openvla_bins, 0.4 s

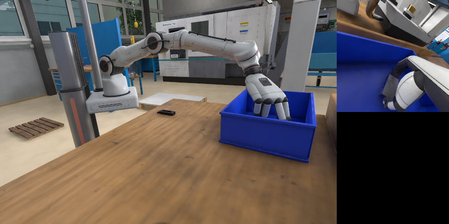R 370 52 694, 7 94 33, 19 31 -93, 78, tips 20 17 177, 33 116 178, 9 116 178, -15 61 79, -31 59 72. Camera 346, -7 -94 -34

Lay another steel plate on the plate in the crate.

128 128 128 128 128 128 172 129 121 128 128 133 128 128 132 128 128 127 132 128 127 131
